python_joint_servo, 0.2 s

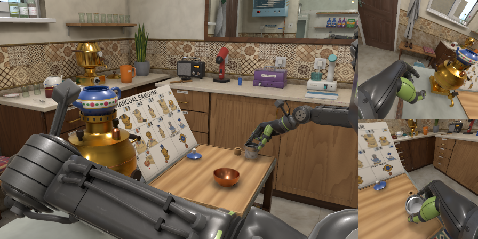R joints -36 35 35 101 53 -33 45, 344 -534 827, 53 36 -77, 56 -83 0, 44, tips 15 5 126, 15 84 129, 6 43 73, -10 40 65, -22 39 59. L joints 44 56 -35 78 105 -49 20, 592 295 1035, 7 -81 -58, -100 -9 0, 24, tips 15 -20 124, 15 -74 125, 7 -44 74, -10 -40 66, -22 -39 59. Torso joints 461. Base. Camera 250 688 1279, 31 -91 -28, -95 -32 0
right.servo_j([-0.626, 0.606, 0.604, 1.767, 0.921, -0.581, 0.788])
right.gripper.move(0.044)
right.move_thumb(0.015, 0.005, 0.126)
right.move_index(0.015, 0.084, 0.129)
right.move_middle(0.006, 0.043, 0.073)
right.move_ring(-0.010, 0.040, 0.065)
right.move_little(-0.022, 0.039, 0.059)
left.servo_j([0.773, 0.981, -0.607, 1.366, 1.831, -0.849, 0.342])
left.gripper.move(0.024)
left.move_thumb(0.015, -0.020, 0.124)
left.move_index(0.015, -0.074, 0.125)
left.move_middle(0.007, -0.044, 0.074)
left.move_ring(-0.010, -0.040, 0.066)
left.move_little(-0.022, -0.039, 0.059)
torso.move(0.461)
base.move(0.000, 0.000, 0.000)

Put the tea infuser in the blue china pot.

right.servo_j([-0.613, 0.601, 0.593, 1.757, 0.910, -0.577, 0.787])
right.gripper.move(0.056)
right.move_thumb(0.015, -0.002, 0.124)
right.move_index(0.015, 0.098, 0.125)
right.move_middle(0.006, 0.044, 0.075)
right.move_ring(-0.010, 0.040, 0.066)
right.move_little(-0.021, 0.040, 0.060)
